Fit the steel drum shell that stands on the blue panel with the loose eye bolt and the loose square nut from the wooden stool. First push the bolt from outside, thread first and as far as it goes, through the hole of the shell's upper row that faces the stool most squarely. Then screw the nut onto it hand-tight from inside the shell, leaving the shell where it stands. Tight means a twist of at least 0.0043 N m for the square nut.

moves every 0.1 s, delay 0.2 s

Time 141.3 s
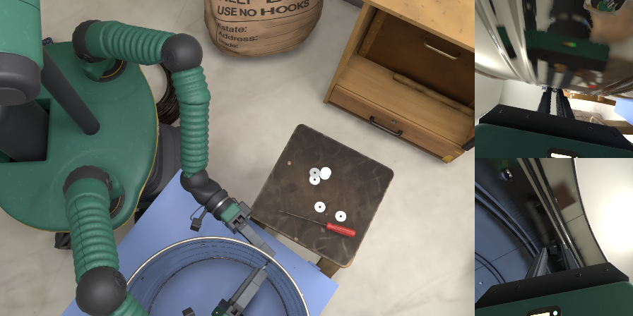C573 R523804270561500579511401491032e442748257 L529804278570500429502600503013e476754387

R499499500465500454500
R499498500467500457468
R499498500479500473500
R499498501492500490500
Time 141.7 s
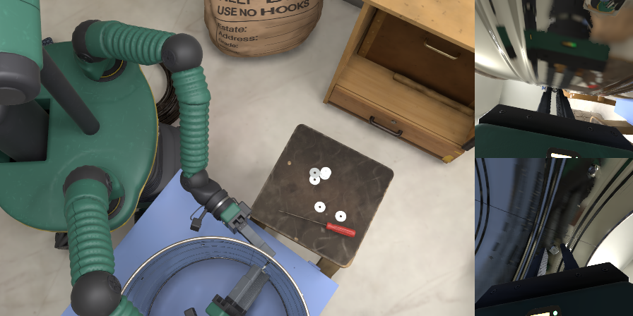C573 R523804270561499579449424539032e440750255 L529804278570500429502600503013e476754387

hold
R499498501500500500500
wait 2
R499498501514500519500
R499498501529500538500
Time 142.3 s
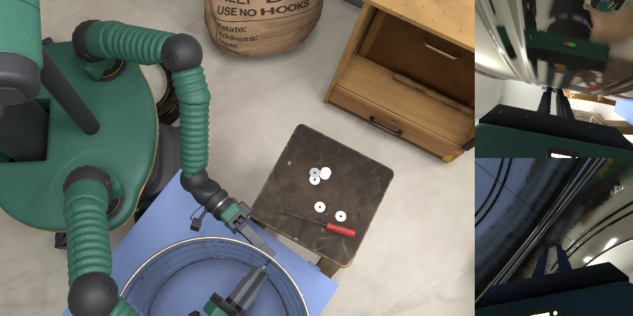C573 R523804270561500579437439548016e438750254 L529804278570500429502600503013e476754387

R499498501534500546500
R499498501535500546500
R499498501535500546500
R499498501535500546500
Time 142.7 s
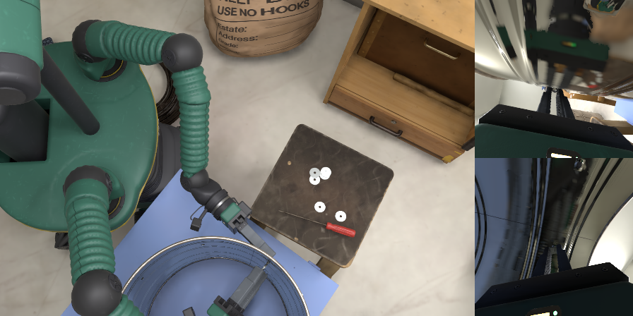C573 R523804270561500579473406522016e441749256 L529804278570500429502600503013e476754387

R499498501535500546500
R499498501535500545500
R499498501535500545500
R499497501535500546500
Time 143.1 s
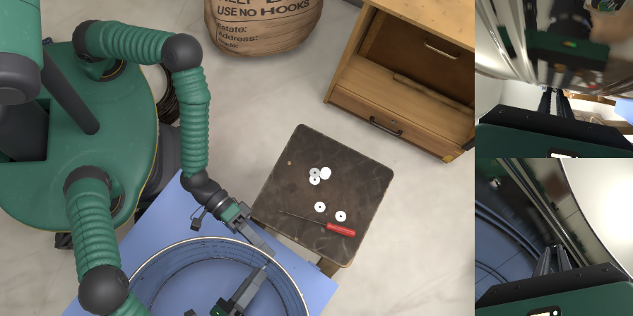C573 R523804270561500579538412471016e444748257 L529804278570500429502600503013e476754387

R499497501535500546500
R499497501535500546500
R499498501535500546500
R499498501535500546500
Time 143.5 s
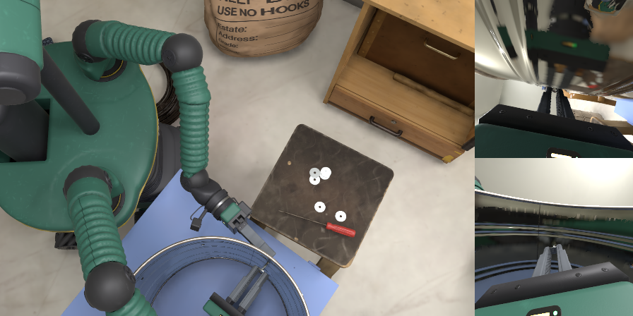C573 R523804270561500579578478441016e447748259 L529804278570500429502600502013e476754387

R500498501535500546500
R500498501534500546500
R500498501534500546500
R499498501535501547500
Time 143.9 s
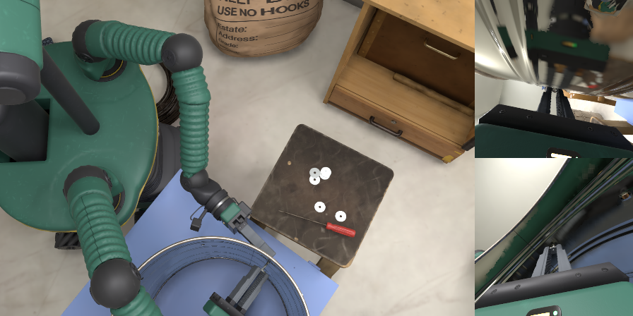C573 R523804271560500580559568456016e450747261 L529804278570500429502600503013e476754387

R499498501535501547500
R500498501535500546500
R500498501534500546500
R500498501532500543516
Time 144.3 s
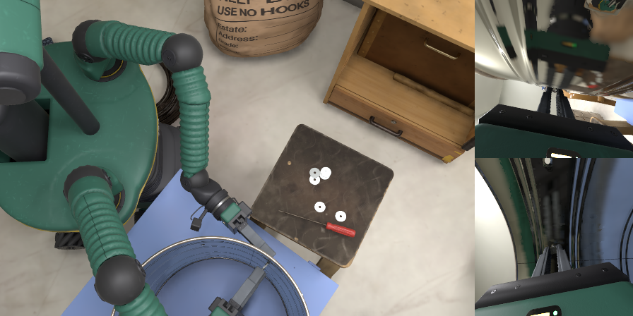C573 R523804271561500579506600496016e452747262 L529804278570500429502600503013e476754387

R499498501520500528500
hold
R499498501501500501500
R499498501498500497500
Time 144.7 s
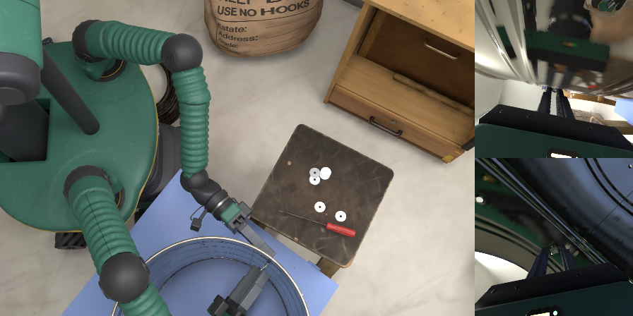C573 R523804271561500579452580536032e453747263 L529804278570500429502600503013e476754387

R499499500486500481500
R499499500473500463500e500502498
R499498500466500455500
R499498501465500454500
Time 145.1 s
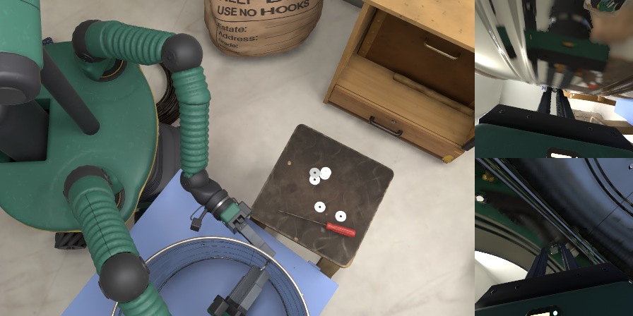C573 R523804271561500580460587530032e453747263 L529804278570500429502600503013e476754387

R499498501465500453500
R499498501465500453500
R499498500465500453500
R499498501465500454500
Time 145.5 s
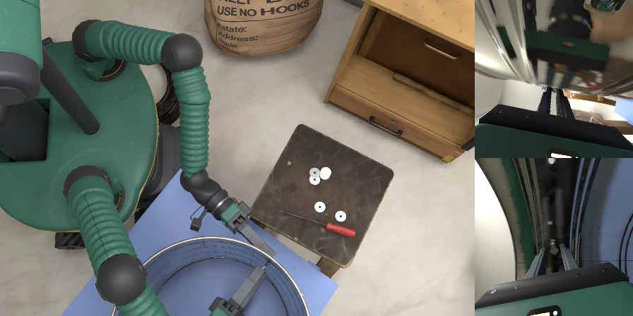C573 R523804271561500580525595481032e452747262 L529804278570500429502600503013e476754387

R499499501465500454500
R499498500465500453500
R499498500466500453500
R499498501465500454500
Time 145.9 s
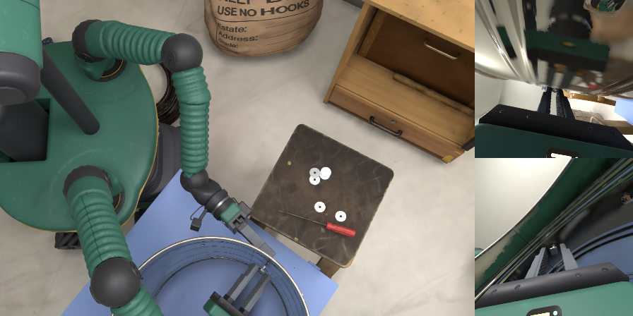C573 R523804271561500579573538444032e449747260 L529804278570500429502600503013e476754387

R499498501465500454500
R499498501465500454500
R499499500465500454500
R498498500465499454500
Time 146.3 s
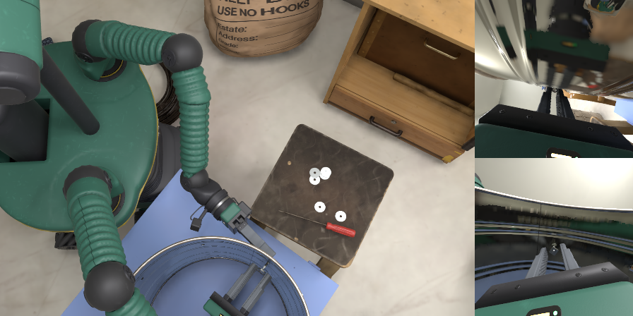C573 R523804271561500579571455445032e446747259 L529804278570500429502600503013e476754387

R499498500465499453500
R499498501465500453500
R499498501465500454500
R499498501465500454500e495503497
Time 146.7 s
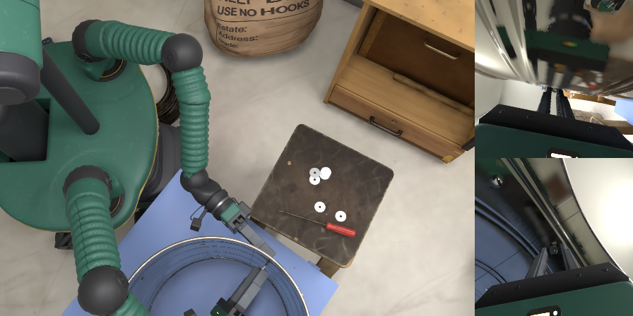C573 R523804271561500580520403485032e443748256 L529804278570500429502600503013e476754387

R499498500465500453500
R499498501467500457468
R498498500479500473500
R499498501492500490500
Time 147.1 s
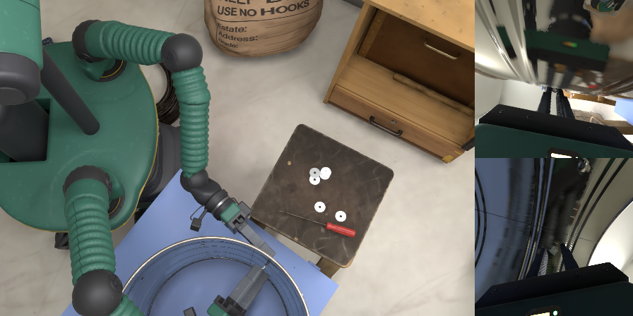C573 R523804271561500580454418534032e440750255 L529804278570500429502600503013e476754387

hold
hold
hold
R499498501515500519500
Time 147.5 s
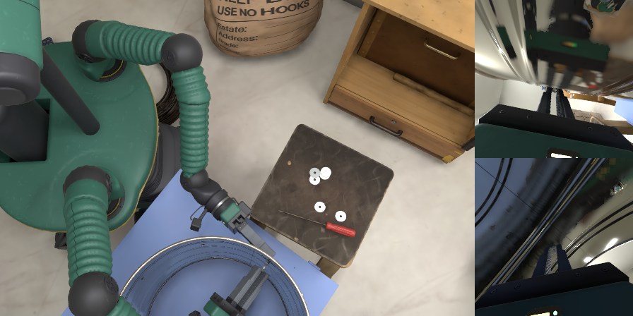C573 R523804271561500579437439548015e439750254 L529804278570500429502600503013e476754387

R499498501529500538500
R499498501534500545500
R499498501534500546500
R499498501535500546500
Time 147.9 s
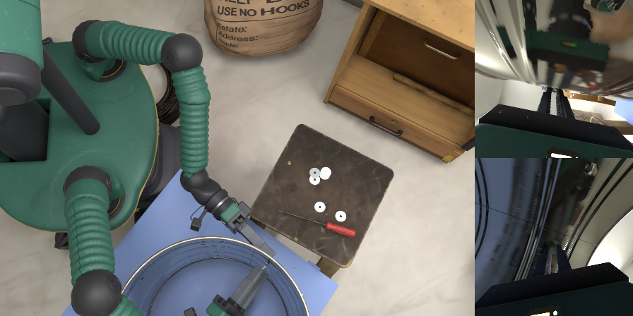C573 R523804271561500579465411527015e440749255 L529804278570500429502600503013e476754387

R499498501535500546500
R499498501535500546500
R499498501535500546500
R499498501535500546500
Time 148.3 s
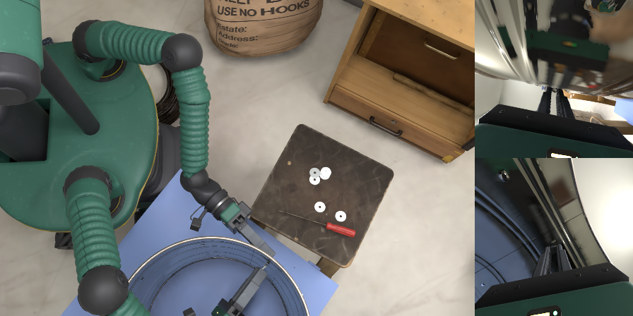C573 R523804271561500579530408477015e443748257 L529804278570500429502600503013e476754387

R499498501535500546500
R499497501535500546500
R499497501535500546500
R499497501535500546500
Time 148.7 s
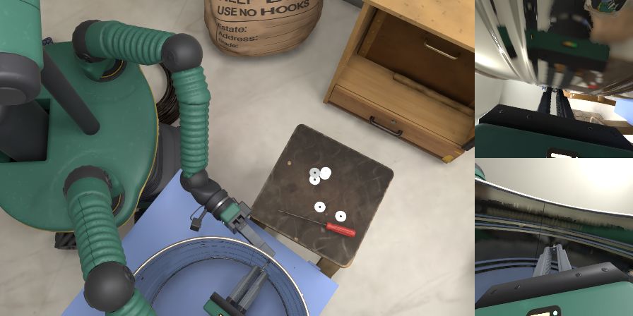C573 R523804271561500579575468442015e446748259 L529804278570500429502600503013e476754387

R499498501535500546500
R500498501535500546500
R500498501535500546500
R500498501535500546500
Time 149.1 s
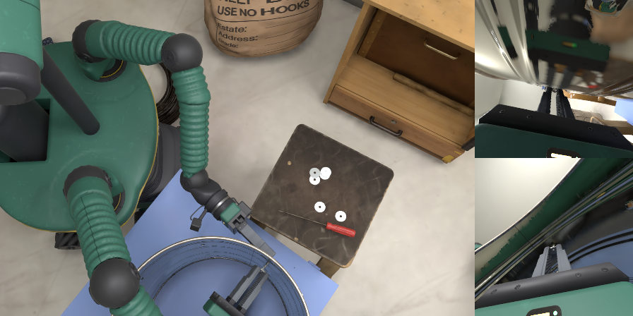C573 R523804271561500579568551448015e449747260 L529804278570500429502600503013e476754387

R499498501535500546500
R499498501534500546500
R500498501534500546500
R500498501535500546500
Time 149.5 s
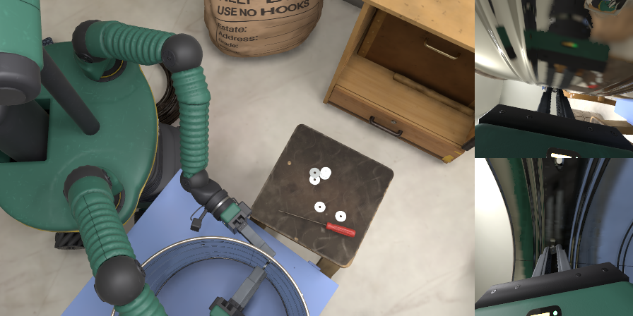C573 R523804271561500580514598489015e451747262 L529804278570500429502600503013e476754387

R500498501533501543517
R499498501521501528500
R499498501
hold
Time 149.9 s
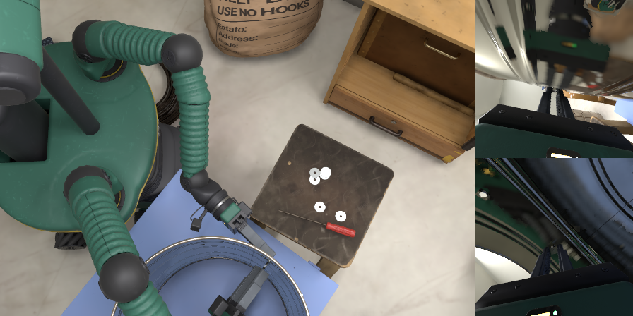C573 R523804271561500579455582535026e453747263 L529804278570500429502600503013e476754387

R499498501497499496500
R499498501485499481500
R499499501473500464500e500502498
R499498500467500455500
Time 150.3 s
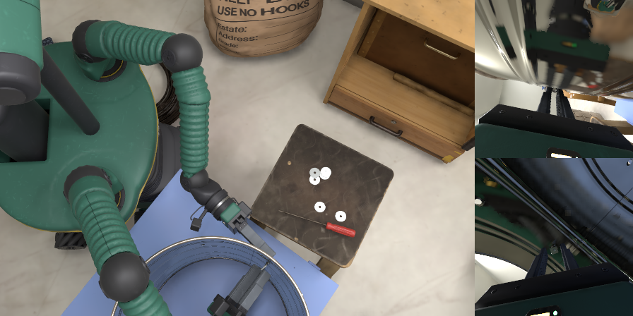C573 R523804271561500580455583534032e453747263 L529804278570500429502600503013e476754387

R499498500465500453500
R499498500465500453500
R499498501465500453500
R499499501465500454500
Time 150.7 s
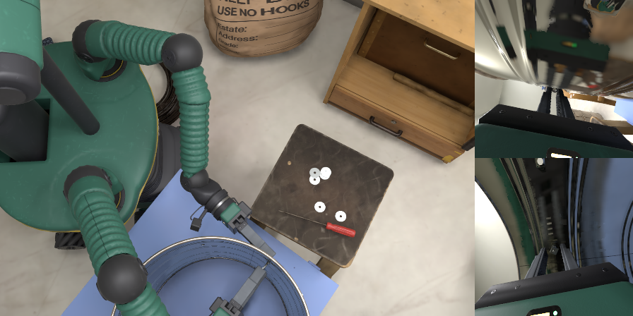C573 R523804271561500579517598487032e452747262 L529804278570500429502600503013e476754387

R499498501465500454500
R499498501465500453500
R499499500465500453500
R499498500466500454500
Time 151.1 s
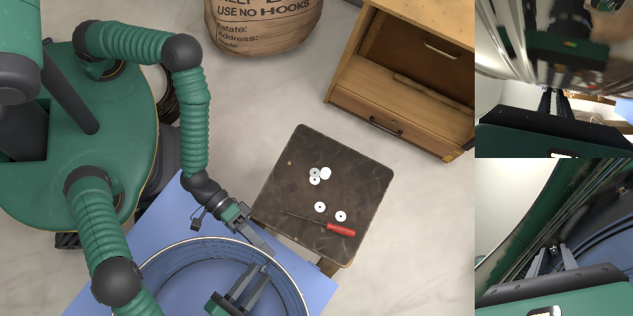C573 R523804271561500579570548446032e450747261 L529804278570500429502600503013e476754387

R499498501466500454500
R499498501465500454500
R499498501465500453500
R499498500465500453500
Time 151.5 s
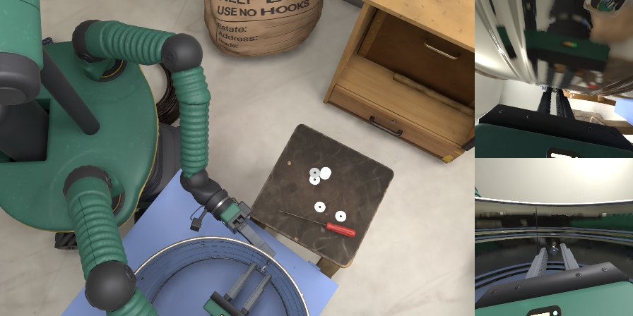C573 R523804271561500579574466443032e447747259 L529804278570500429502600503013e476754387

R498498500465500454500
R498498500465500454500e496502497
R499499501464500454500
R499499501465500454500
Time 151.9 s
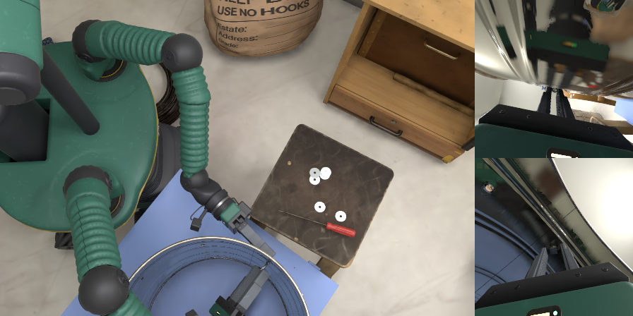C573 R523804271561499579528406478032e444748257 L529804278570500429502600503013e476754387

R499498501465500454500
R499498501465500454500
R499498501467500457468
R499498500479500472500
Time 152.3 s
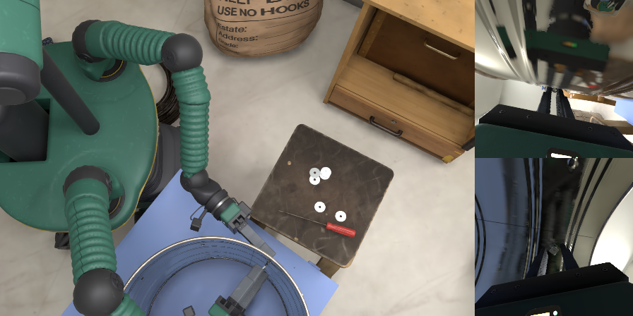C573 R523804271561500579462412529032e441749256 L529804278570500429502600503013e476754387

hold
hold
hold
hold
